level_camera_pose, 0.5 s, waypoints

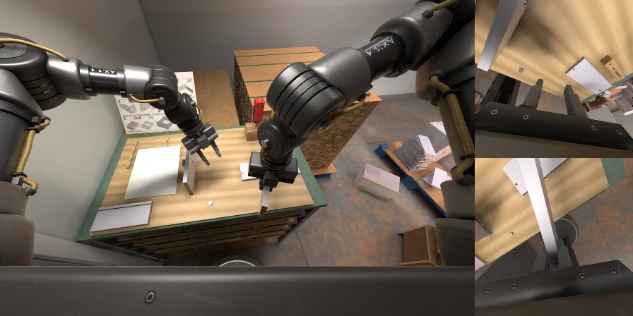R 84 416 220, -1 100 0, 98 0 -20, 15. L -93 470 367, 35 93 -15, 78 -20 59, 42. Base. Head 0 52. Camera 1517, 0 79 61, 100 0 0
R521604305499600500598500480015 L477618342535593485578480559042 B500500500 E500500

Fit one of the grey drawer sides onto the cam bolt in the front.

R521604305499600500598501480000 L450619345501600499599499512042
